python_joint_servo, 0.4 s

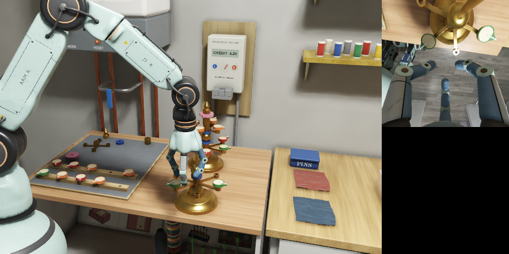R joints 65 22 108 12 47 40, 188 -421 153, 1 0 -100, -38 -93 0, 44, tips 0 -30 146, 26 15 147, -26 15 147. Torso joints 252. Base. Camera -695 -660 676, 90 23 -38, 25 -97 0
arm.servo_j([1.131, 0.384, 1.881, 0.202, 0.814, 0.694])
arm.gripper.move(0.044)
arm.move_thumb(0.000, -0.030, 0.146)
arm.move_index(0.026, 0.015, 0.147)
arm.move_middle(-0.026, 0.015, 0.147)
torso.move(0.252)
base.move(0.000, 0.000, 0.000)

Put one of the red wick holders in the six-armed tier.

arm.servo_j([0.931, 0.237, 2.178, 0.219, 0.646, 0.648])
